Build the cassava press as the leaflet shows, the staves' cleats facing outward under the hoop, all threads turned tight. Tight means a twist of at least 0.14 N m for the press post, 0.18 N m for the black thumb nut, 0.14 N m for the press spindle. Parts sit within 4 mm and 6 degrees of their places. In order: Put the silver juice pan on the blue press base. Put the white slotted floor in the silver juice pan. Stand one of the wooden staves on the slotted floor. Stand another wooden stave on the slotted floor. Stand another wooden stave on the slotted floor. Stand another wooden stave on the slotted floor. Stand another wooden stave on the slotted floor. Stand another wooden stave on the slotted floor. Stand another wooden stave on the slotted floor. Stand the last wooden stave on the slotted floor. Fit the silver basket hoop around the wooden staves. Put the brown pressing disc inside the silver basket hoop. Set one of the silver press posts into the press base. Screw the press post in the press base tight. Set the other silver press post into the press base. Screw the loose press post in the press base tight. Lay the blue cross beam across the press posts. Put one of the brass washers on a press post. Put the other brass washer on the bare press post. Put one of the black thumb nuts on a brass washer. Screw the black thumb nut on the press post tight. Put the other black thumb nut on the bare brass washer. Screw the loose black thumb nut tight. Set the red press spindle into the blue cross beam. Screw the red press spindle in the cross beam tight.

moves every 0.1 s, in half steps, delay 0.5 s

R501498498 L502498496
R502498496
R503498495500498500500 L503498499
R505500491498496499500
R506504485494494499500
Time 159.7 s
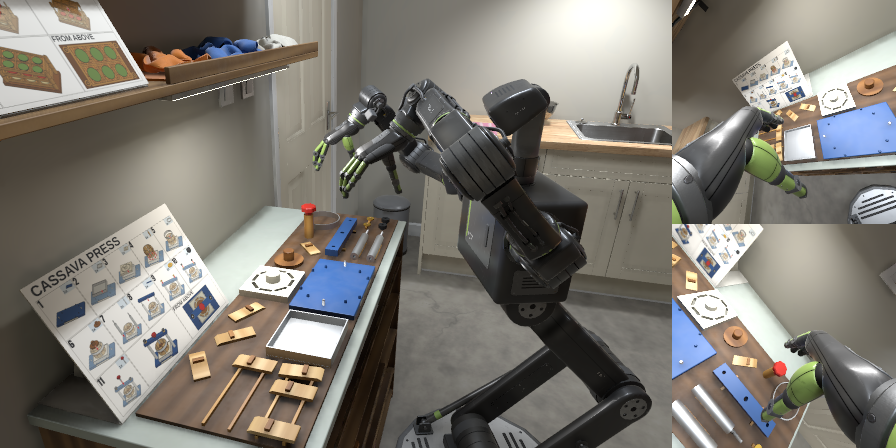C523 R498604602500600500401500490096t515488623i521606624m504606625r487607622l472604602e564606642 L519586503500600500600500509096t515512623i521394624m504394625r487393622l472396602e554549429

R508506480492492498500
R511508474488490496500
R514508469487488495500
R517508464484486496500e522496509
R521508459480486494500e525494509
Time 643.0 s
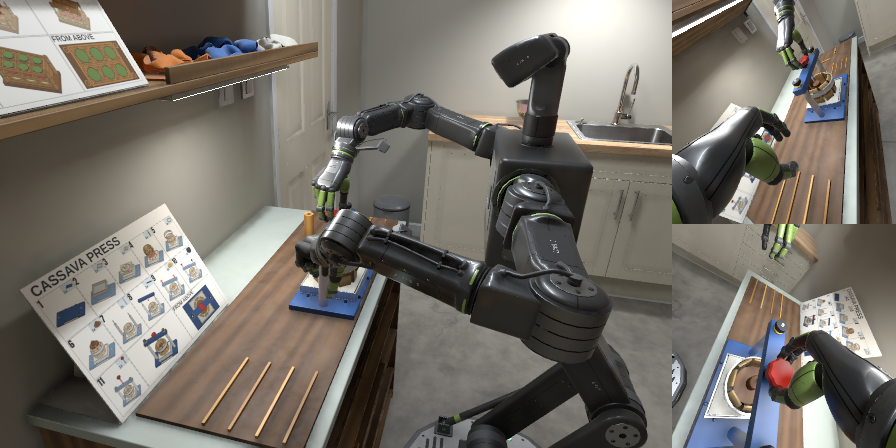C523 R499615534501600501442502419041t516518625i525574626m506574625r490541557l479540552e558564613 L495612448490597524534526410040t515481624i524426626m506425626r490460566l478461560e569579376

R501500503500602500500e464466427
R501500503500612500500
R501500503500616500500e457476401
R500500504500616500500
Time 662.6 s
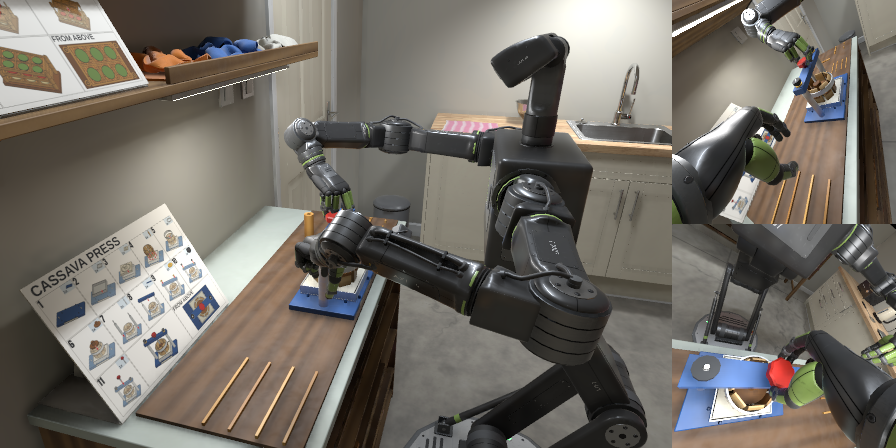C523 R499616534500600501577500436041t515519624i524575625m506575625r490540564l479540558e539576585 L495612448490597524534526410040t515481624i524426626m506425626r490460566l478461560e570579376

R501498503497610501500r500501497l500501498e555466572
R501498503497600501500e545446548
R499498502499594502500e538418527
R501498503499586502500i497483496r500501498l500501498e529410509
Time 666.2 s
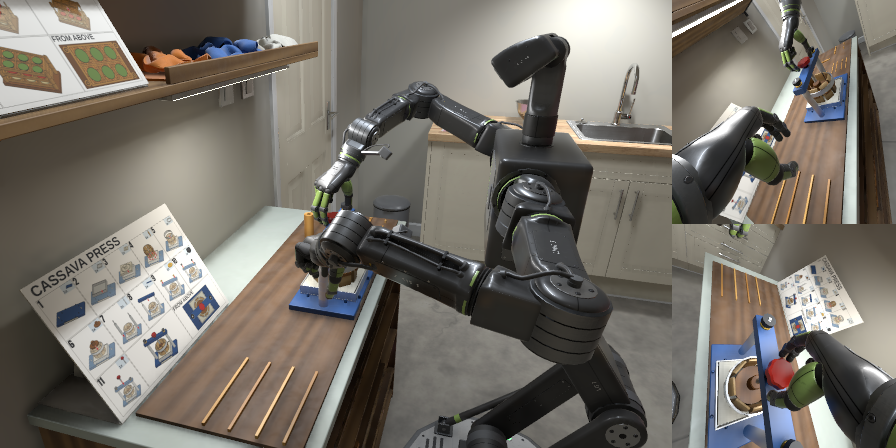C523 R499616534502600500433501426055t515511625i524582625m506582625r490540566l479539559e559559613 L495612448490597524534526410040t515481624i524426626m506425626r490460566l478461560e570580376

R504498500500386500500t500503500i499496500m500496500
R504498500500386500500t500505500i499495500m500495500
R504498500502390501500i500495500m500495500e452478398 Le497500501
R504498502502426501500t500504500i500495500m500495500e468466427
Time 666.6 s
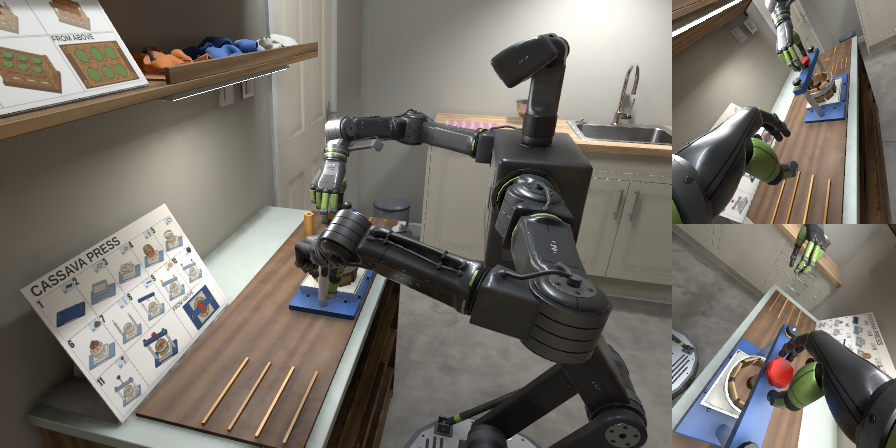C523 R499617534502600501482501402055t515511625i524582625m506582625r490540566l479539559e554576611 L495612448490597524534526410040t515481624i524426626m506425626r490460566l478461560e570580376

Rt499504500i500495500m500495500
Rt499504500i500495500m500495500
Rt500503499i500498499m500498499
R501498503502500501500t501516497i499493499m500493498r500501498l500500499
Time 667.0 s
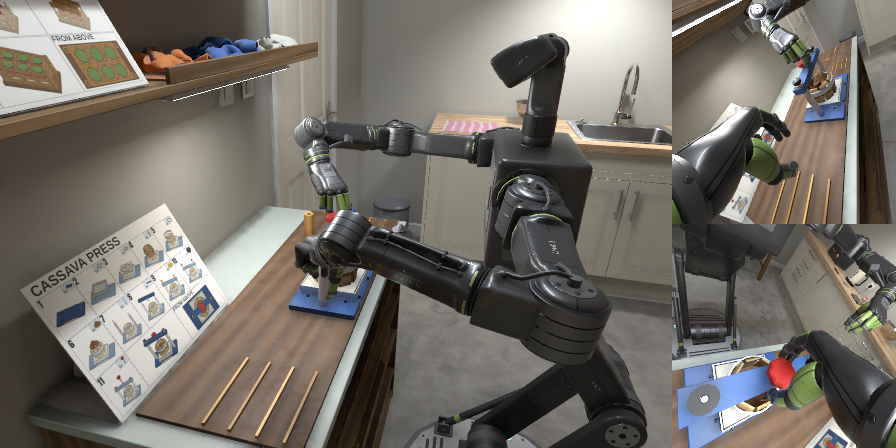C523 R499617534501600500561499421048t515515625i523578625m506578625r490540566l479539559e543581594 L495612447490597524534526410040t515481624i524426626m506425626r490460566l478461560e570579376

R501498503t503527493i499488497m500487495r500500497l500500497
R503496504502502501500t503531492i498484497m499485495l501500497
R504496502502520501500t503531491i498483496m499483495r500500497
R504494502501542503500i498483496r500500497l501501498
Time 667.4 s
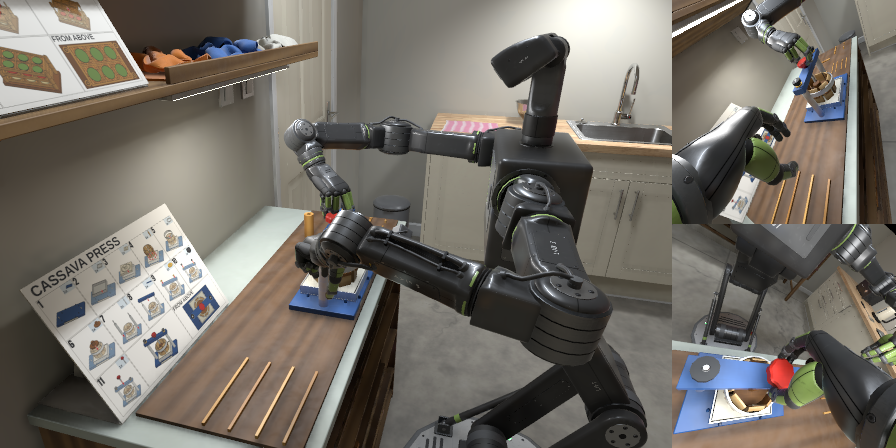C523 R499617534501600500577499436043t515517625i524575626m506575626r490540566l479539559e539577585 L495612448490597524534526410040t515481624i524426626m506425626r490460566l478461560e570579375

R503494504499568502500l501500498e529496565
R501496503499588502500r500500497l500500498
R501494503499600502500l500500498
R501494503499602502500
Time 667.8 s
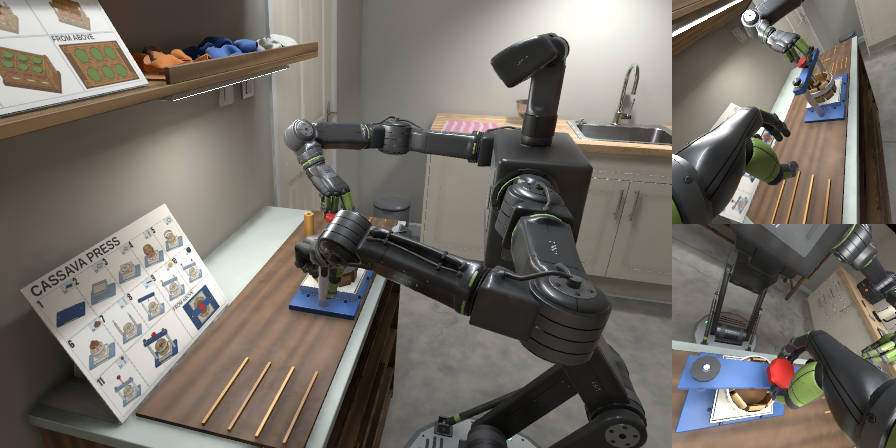C523 R499617534501600501576500435040t515519624i524574625m506574625r490540563l479539557e539577585 L495612448491597524534526410040t515481624i524426626m506425626r490460566l478461560e570579376

R501494503499600502500r500501498l500501498e545476560
R499494502499596502500
R501494503497584501500e532456530
R501494503497568501500t503531491r500501498l500501499
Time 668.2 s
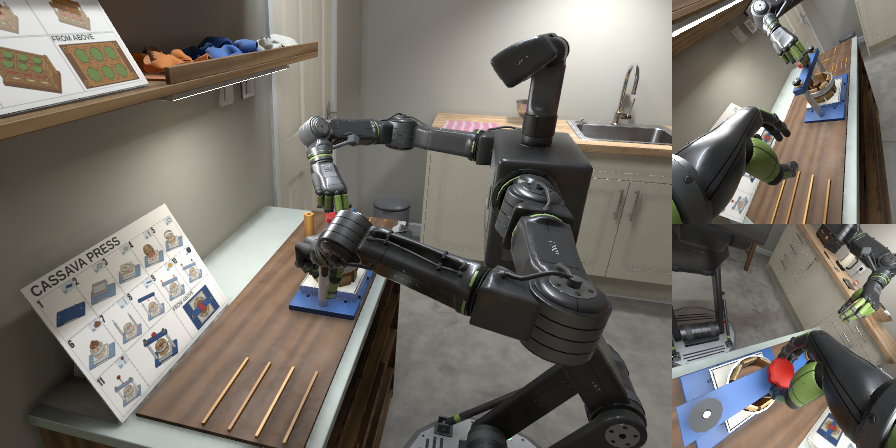C523 R499617534501600502523501403040t515519624i524574625m506574625r490540560l479540554e548577602 L495612448490597524534526410040t515481624i524426626m506425626r490460566l478461560e570579376

R501494503499558502500
R501494503499556502500
R501494503500556500500r500502499
R501494503500556500500
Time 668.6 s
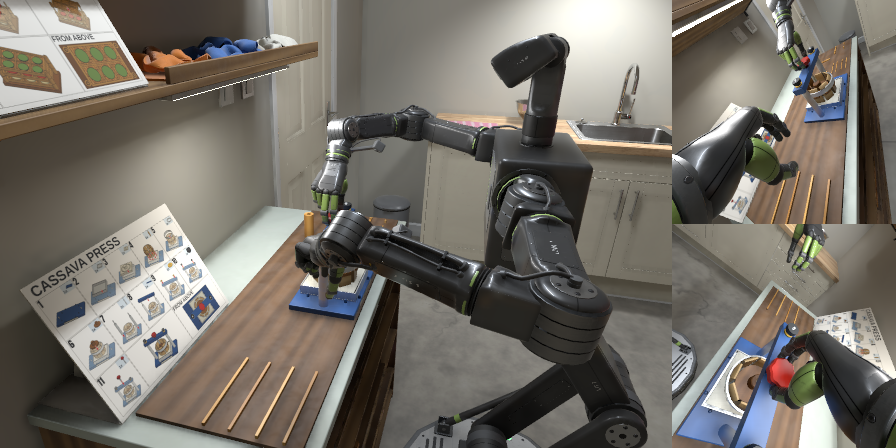C523 R499617534502600502462502408040t516519624i524574625m506574625r490541558l478541552e555573611 L495612448490597524534526410040t515481624i524426626m506425626r490460566l478461560e570580375

R501494503500556500500
R501494503500556500500
R500496504500558500500e484474474
R500496504500558500500
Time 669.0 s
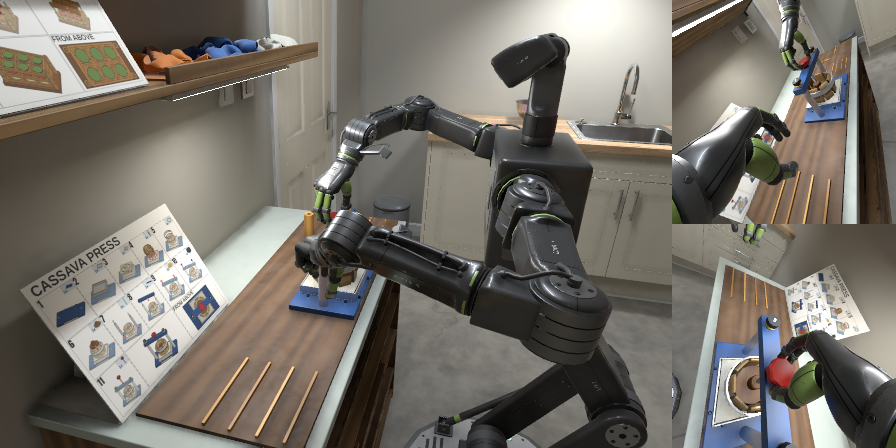C523 R499617534502600500426501433040t516519624i524574625m506574625r490542556l478542551e559565614 L495612448490597524534526410040t515481624i524426626m506425626r490460566l478461560e570580376

R500496504500548500500
R503498504500500500500t510531491
R503498504t515532490
hold
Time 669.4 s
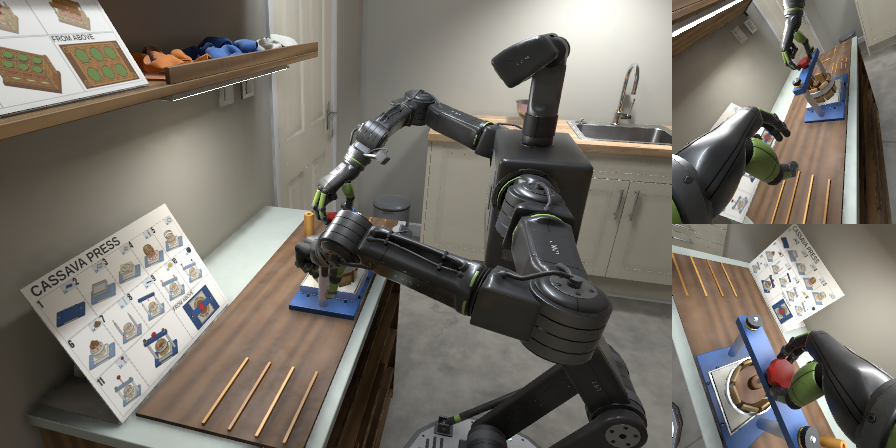C523 R499617534502600500405502467039t513519624i525573625m506574625r490543556l478542551e557560611 L495612448490597524534526410040t515481624i524426626m506425626r490460566l478461560e570580376

hold
hold
Rt512530492
Rt506515498i498493499m500492498
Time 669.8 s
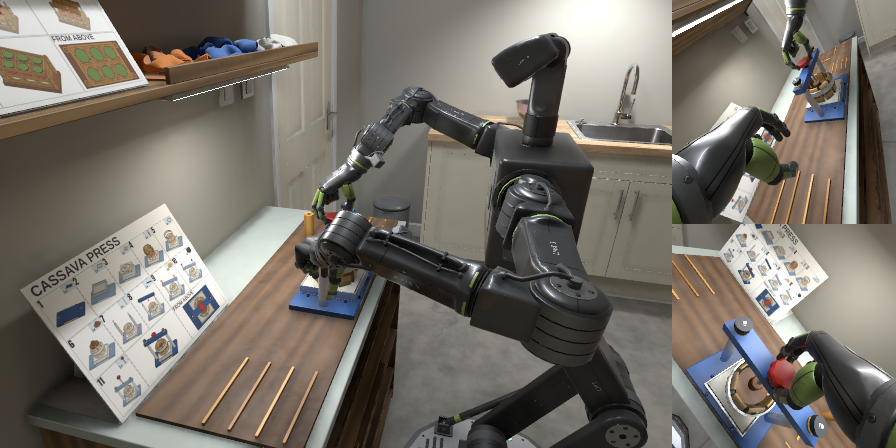C523 R499617533501600499402501481039t510519624i525572625m506574625r490543556l478542551e556559609 L495612448491597524534526410040t515481624i524426626m506425626r490460566l478461560e569579376

Rt500499500i500501500m500501500
R503498504500500500500t500498500i500503500m500502500
Rt500496500i500505500m500504500
Rt502491500i499510500m500510500r500498502l500499502
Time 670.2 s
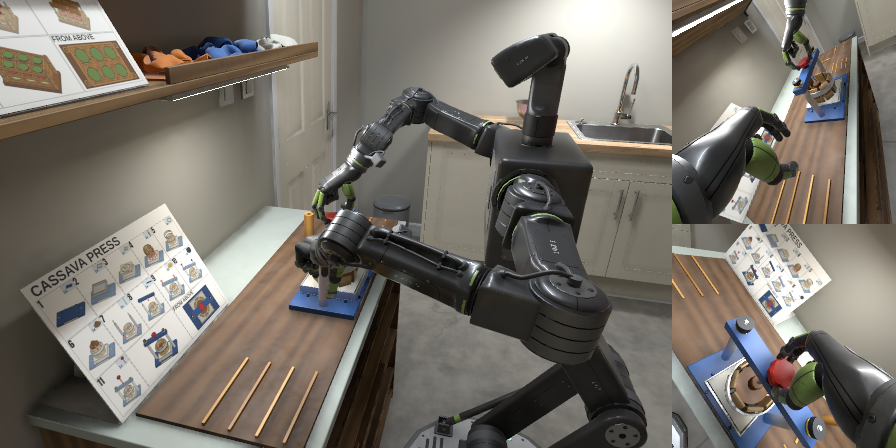C523 R499617533501600500402501481039t511519624i525572625m506574625r490543556l478542551e556558609 L495612448490597524534526410040t515481624i524426626m506425626r490460566l478461560e570579376

Rt503492500m500508500r500499504l501498503
Rt503496500i499505500m500504500r500498507l501498506
Rt503500500
R503496499t502500500i499501500m500501500l500500503
R504482500r500500502l500500502
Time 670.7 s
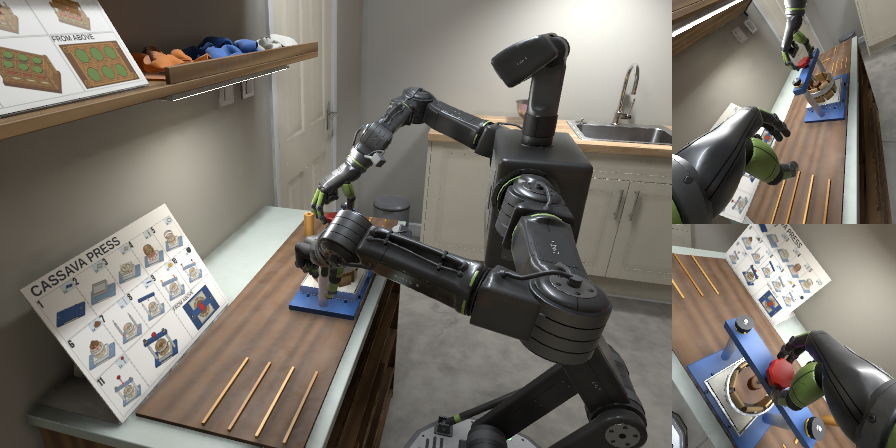C523 R499617534501600500402501481047t511515624i526577625m506577626r490543556l478542551e556559609 L495612448490597524534526410040t515481624i524426626m506425626r490460566l478461560e570579376

R504464505r500500502l500500502
R510450516499498502500
R518444530498494504500r500500502e535476528
R530448554497490505500e557486550
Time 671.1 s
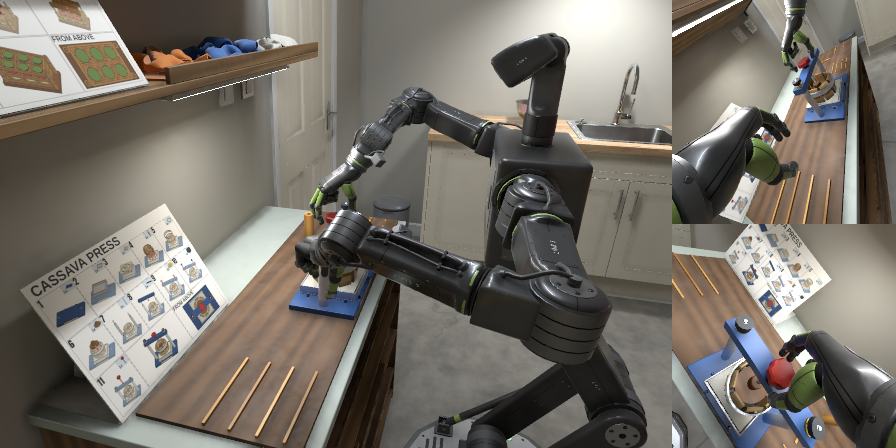C523 R499617534502600500402501481059t514509624i524583625m506583626r490541563l479539557e556559609 L495612448490597524534526410040t515481624i524426626m506425626r490460566l478461560e570579376

R541458576496486507500e577502568
R548470589495482509500
R549478591495482509500
R549490591496482507500
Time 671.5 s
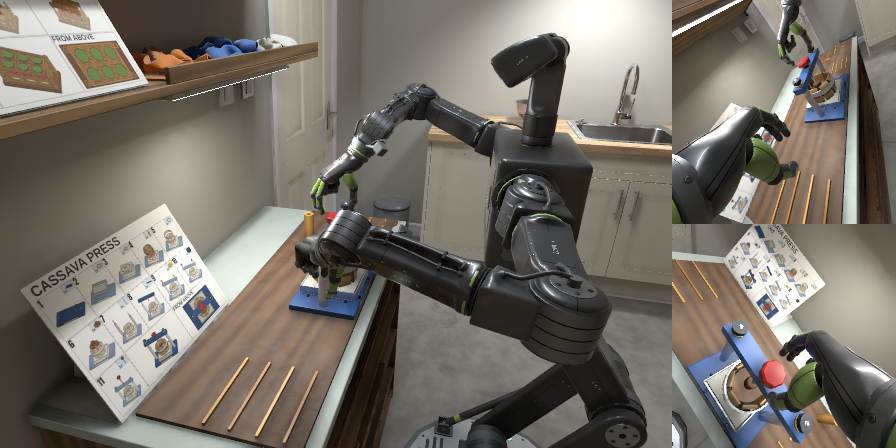C523 R500609535501600499402501480060t515509624i524584625m506584626r490541565l479539559e558556610 L495612447491597524534526410040t515481624i524426626m506425626r490460566l478461560e570579376

R549496591496482507500
R549500591495482509500
R548500593497482510500
R548498593497482510500
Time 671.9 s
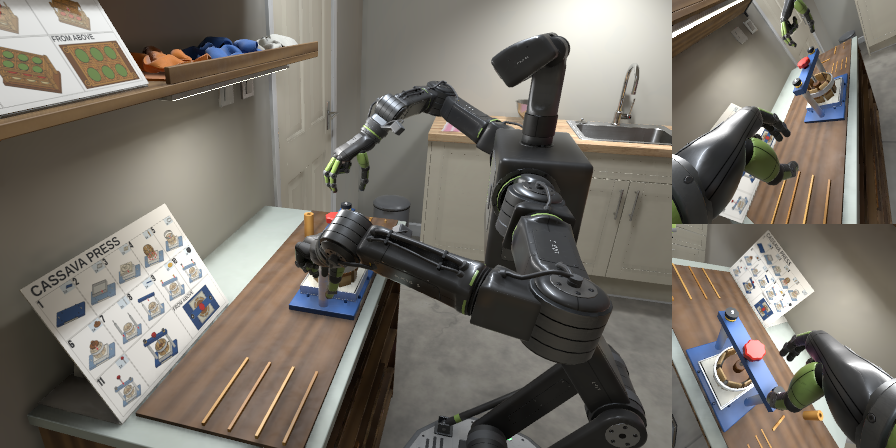C523 R508601551495600496405494469060t515509624i524584625m506584626r490541566l479539559e574556623 L495612448490597524534526410040t515481624i524426626m506425626r490460566l478461560e570579376

R548500593498482508500
R548506593498482508500
R547516590496482507500
R545530587496482507500
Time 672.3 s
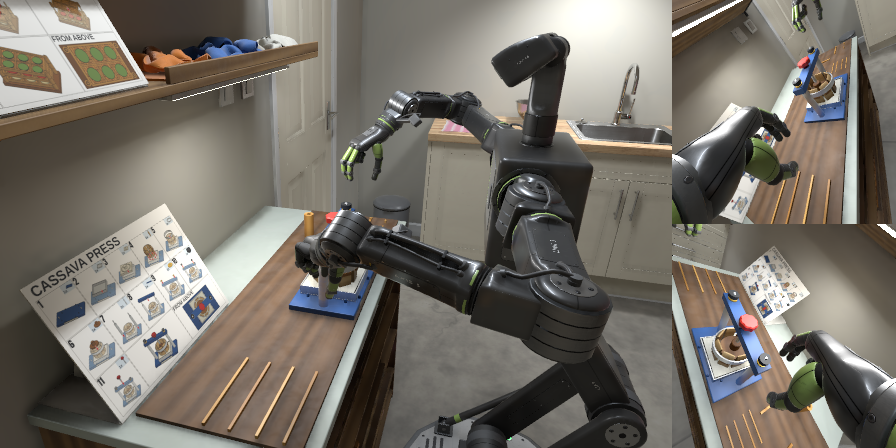C523 R518600571489599492410487458060t515509624i524584625m506584626r490541566l479539559e597566636 L495612448490597524534526410040t515481624i524426626m506425626r490460566l478461560e570579376

R540542580498484508500
R532544564499486506500
R524538549500490504500
R513522527501494503500
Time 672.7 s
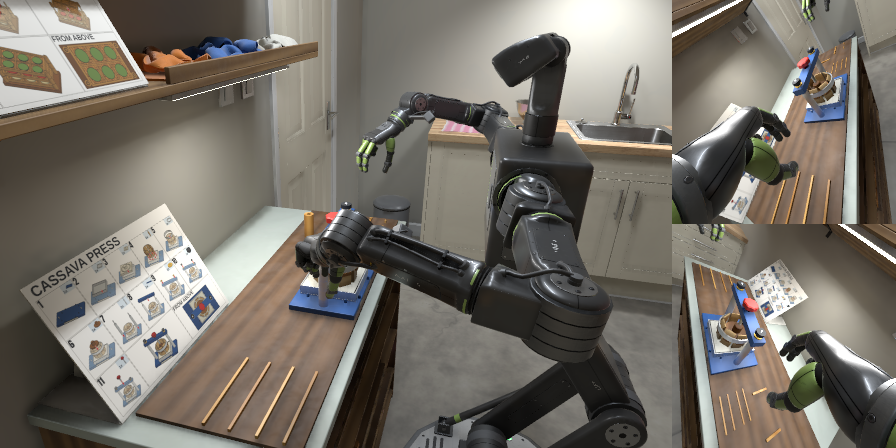C523 R528601590484598488418480447060t515509624i524584625m506584626r490541566l479539559e620575638 L495612448490597524534526410040t515481624i524426626m506425626r490460566l478461560e569579376

hold
hold
hold
hold
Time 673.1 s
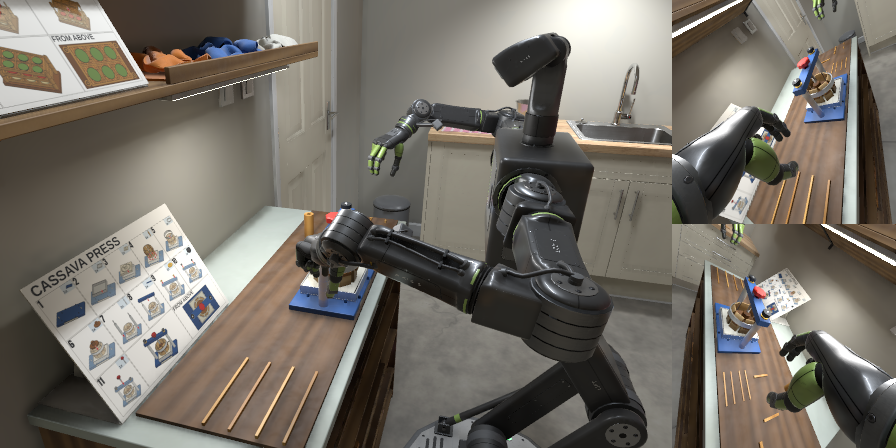C523 R535610606481597483425475438060t515509624i524584625m506584626r490541566l479539559e634579636 L495612448490597524534526410040t515481624i524426626m506425626r490460566l478461560e569579376

hold
R499498497
hold
hold
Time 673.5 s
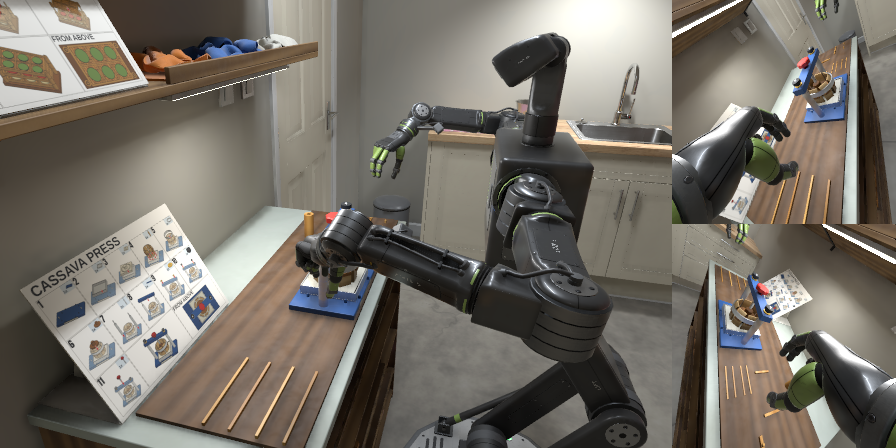C523 R536612608480597483427474437060t515509624i524584625m506584626r490541566l479539559e636579636 L495612448490597524534526410040t515481624i524426626m506425626r490460566l478461560e569579376

hold
hold
hold
hold
hold
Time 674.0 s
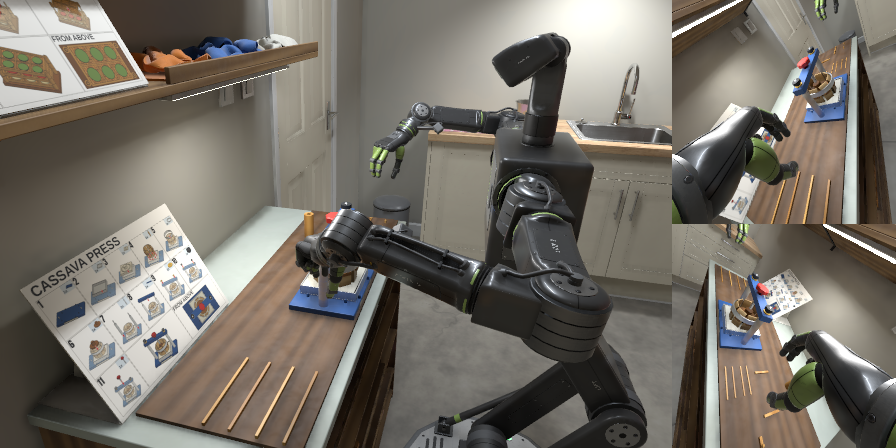C523 R536612608480597483427474437060t515509624i524584625m506584626r490541566l479539559e636579636 L495612448490597524534526410040t515481624i524426626m506425626r490460566l478461560e569579376

hold
hold
hold
hold
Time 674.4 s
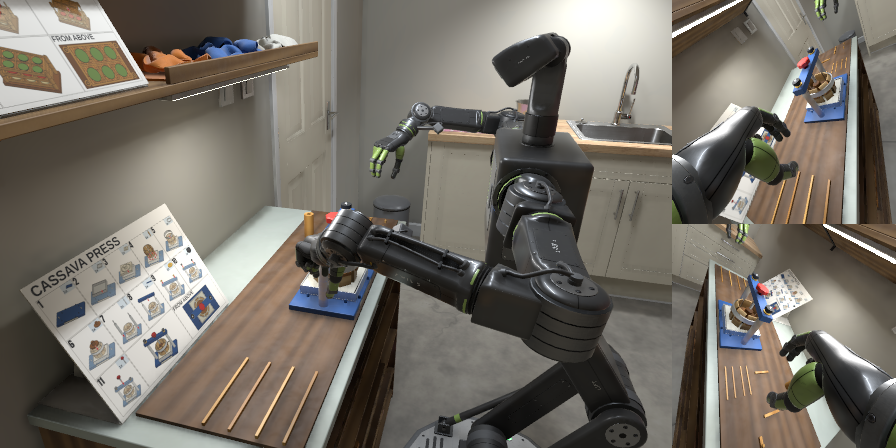C523 R536612608480597483427474437060t515509624i524584625m506584626r490541566l479539559e636579636 L495612448490597524534526410040t515481624i524426626m506425626r490460566l478461560e569579376

hold
hold
hold
hold
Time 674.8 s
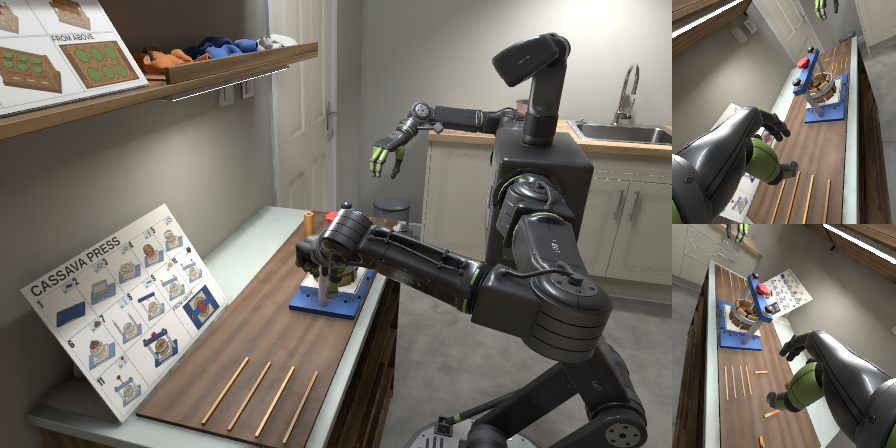C523 R536612608480597483427474437060t515509624i524584625m506584626r490541566l479539559e636579636 L495612448490597524534526410040t515481624i524426626m506425626r490460566l478461560e569579376

done
